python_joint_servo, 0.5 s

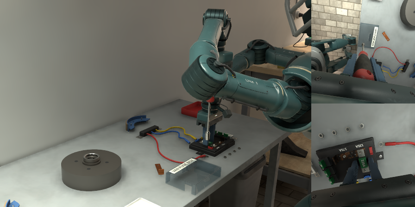R joints 96 7 -110 94 -85 70 -94, 405 30 40, 0 0 -100, 3 100 0, 28. L joints 129 64 -90 126 -54 108 151, 291 244 311, 0 0 -100, 99 -12 0, 34. Torso joints 346. Base. Camera -286 1294 652, 57 -76 -31, -80 -60 2
right.servo_j([1.677, 0.128, -1.923, 1.638, -1.479, 1.229, -1.639])
right.gripper.move(0.028)
left.servo_j([2.250, 1.117, -1.562, 2.200, -0.946, 1.879, 2.630])
left.gripper.move(0.034)
torso.move(0.346)
base.move(0.000, 0.000, 0.000)

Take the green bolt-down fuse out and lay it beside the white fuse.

right.servo_j([1.672, 0.124, -1.926, 1.637, -1.484, 1.225, -1.636])
right.gripper.move(0.010)
left.gripper.move(0.000)
